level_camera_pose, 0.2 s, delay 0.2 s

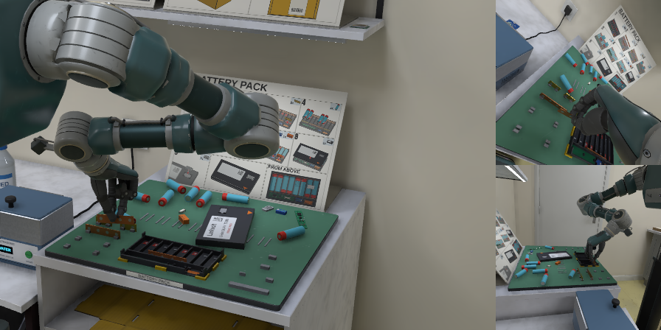R -245 597 1311, 12 99 -3, 37 -1 93, 0, tips 15 41 124, 24 52 125, 7 53 125, -10 41 57, -21 40 52. Base. Camera 677, 2 34 94, 100 -4 0
R439649578512599497537499593000t500500500i500500500m500500500r500500500l500500500 B500500500

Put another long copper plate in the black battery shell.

R458650577531595491539496592000t502516494i497491496m499494497r500502499l500501499
